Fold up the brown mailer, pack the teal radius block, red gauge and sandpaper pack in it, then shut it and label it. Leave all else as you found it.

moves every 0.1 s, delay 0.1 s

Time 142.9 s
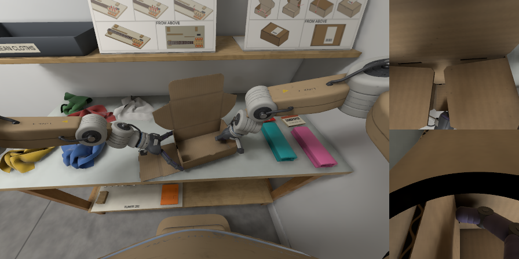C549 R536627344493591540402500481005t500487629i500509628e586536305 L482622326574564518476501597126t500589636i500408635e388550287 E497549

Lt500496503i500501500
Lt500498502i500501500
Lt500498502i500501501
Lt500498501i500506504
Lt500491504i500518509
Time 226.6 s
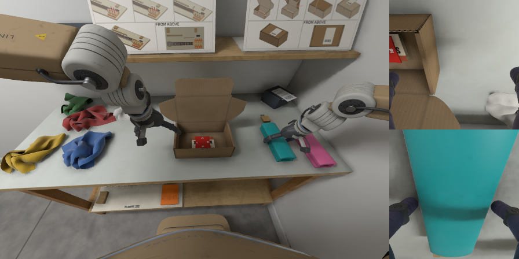C549 R594624339498595531400499494085t500450646i500551647e626533279 L465596326506596528400507496126t500574646i500426647e413512293 E497549

Ri500495500
Rt500501500i500495500
Rt500503500i500495500
Rt500504500i500495500
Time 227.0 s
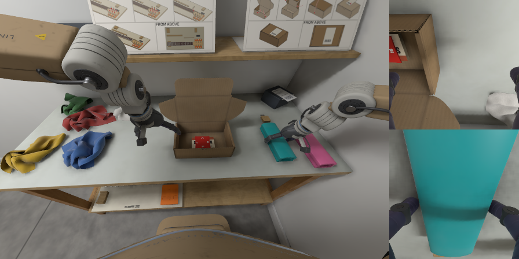C549 R594624339498595531400499494079t500451646i500546647e626533279 L465596326506596528400507496126t500574646i500426647e413512293 E497549

Ri500495500
Rt500503500i500495500
Ri500495500
Rt500503500i500495500
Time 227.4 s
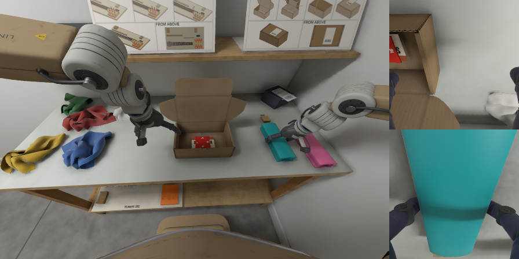C549 R594624339498595531400499494069t500455646i500541647e626533279 L465596326506596528400507496126t500574646i500426647e413512293 E497549

Rt500504500i500499500
Rt500503500i500495500
Rt500512499i500482497
Rt500520497i500469493
Rt500523495i500466490
R499498499t500525495i500466490
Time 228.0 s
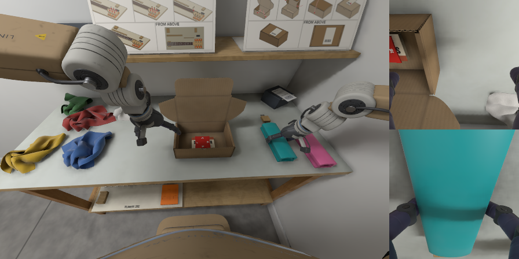C549 R594624339498595531400499494061t500458646i500536646e626533279 L465596326506596528400507496126t500574646i500426647e413512293 E497549

hold
hold
R499478494 Lt500497501i500503501
R499460489500499500500 Lt500492503i500511504
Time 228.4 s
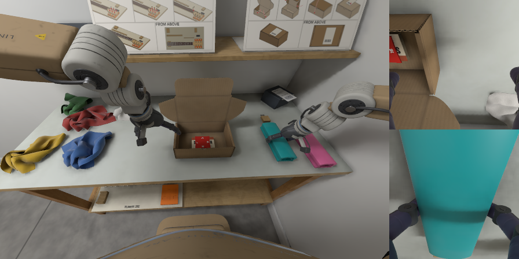C549 R594624339498595531400500494060t500459646i500536646e626533279 L465596326506596528400507496126t500574646i500426647e413512293 E497549

R495457486500497500500 Lt500497501i500504501
R491467486500494500500e501484493 Lt500493502i500511503
R491478490499488500500e501490495 Lt500489502i500517503
R492487494499484500500e502496496 Lt500503499i500495498
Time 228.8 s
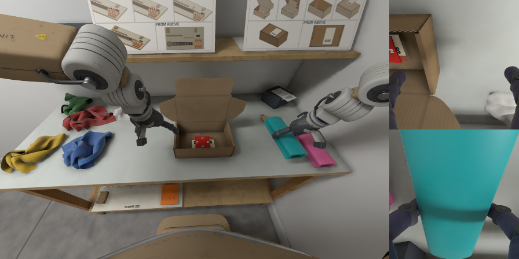C549 R592608334496595532401500488060t500459646i500536646e629527274 L465596326506596528400507496114t500566648i500436650e413512293 E497549

R493492495500482500500 Lt500502499i500498499
R493493495500481500500 Lt500508497i500488496
R492492494500481500500
R491492495500481500500
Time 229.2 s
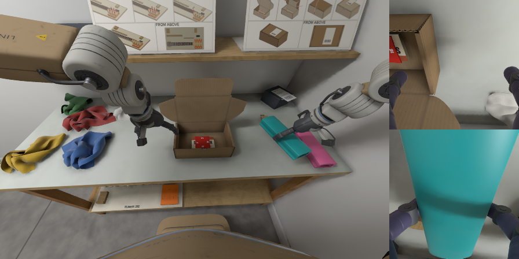C549 R589606332488595529408499462060t500459646i500536646e630526271 L465596326506596528400507496119t500569647i500434648e413512293 E497549

R490492495500481500500
R490492495500481500500
R490492495500482500500
R489493495500482500500
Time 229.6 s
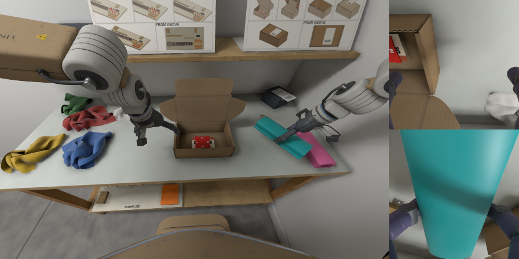C549 R585603330480595524422500438060t500459646i500536646e630526271 L465596326506596528400507496125t500571646i500430647e413512293 E497549

R488493496500482500500
R487493496500482500500
R485493496500481501500e493493508
R482493497500481501500e491491510
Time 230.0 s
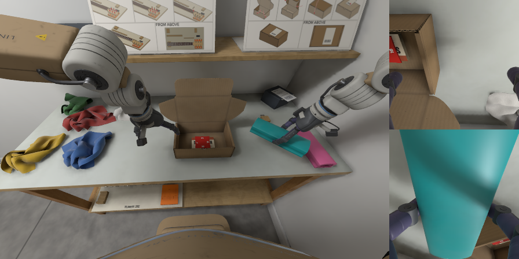C549 R580601329475595518441499419060t500459646i500536646e629524272 L465596326506596528400507496125t500571646i500430647e413512293 E497549

R476493498501483500500
R469494500501484500500
R460496502500486500500
R453498505500489500500
